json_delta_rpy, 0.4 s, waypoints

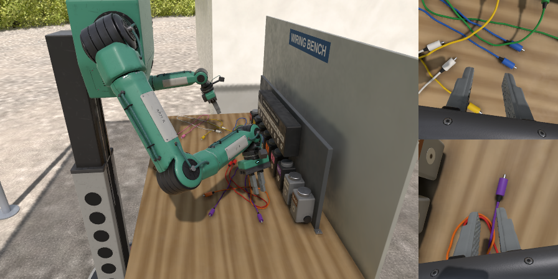R 518 -192 98, 17 -35 -92, -90 -44 0, 21. L 430 451 175, 42 0 -91, 0 -100 0, 36. Base. Camera 280 -1105 755, 6 90 -44, 100 -7 -2

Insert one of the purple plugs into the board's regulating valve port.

{"right": {"position": {"x": -3.8, "y": -24.4, "z": -31.7}, "rotation": {"roll": -2.2, "pitch": -1.1, "yaw": -23.3}, "grip": 0.33}, "left": {"position": {"x": 0.3, "y": 0.2, "z": -0.1}}, "base": {"forward": 0.2, "left": -0.1, "turn_left": 0.0}}
